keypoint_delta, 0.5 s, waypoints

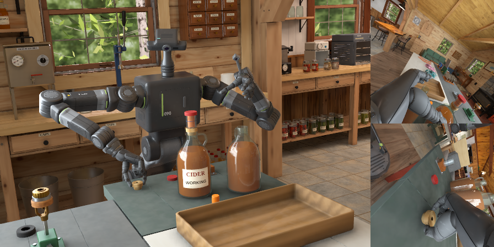R -221 570 1528, 15 88 -45, 94 0 33, 22, tips 15 21 124, 15 73 125, 6 44 72, -10 40 64, -21 39 58. L 176 245 1623, -70 30 -65, -65 12 75, 96, tips 15 12 123, 21 -106 124, 4 -106 125, -13 -107 122, -28 -104 102. Base. Camera 1375, -1 22 98, 100 6 0

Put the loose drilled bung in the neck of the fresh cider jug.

R503454499513501504485501494t501515497i502485497m500500495r500500496l500501496 L500500500 B500501500
